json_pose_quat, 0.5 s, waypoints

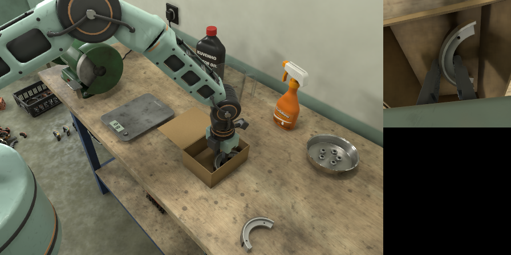R 272 -607 3, 2 -2 -100, -69 -72 0, 20. Camera -323 -549 704, 73 4 -69, 5 -100 -1
{"arm": {"position": [0.272, -0.607, 0.003], "rotation": [0.007, 0.927, -0.374, 0.015], "gripper": 0.020}}

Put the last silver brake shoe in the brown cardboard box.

{"arm": {"position": [0.272, -0.606, 0.021], "rotation": [0.006, 0.927, -0.374, 0.015], "gripper": 0.035}}
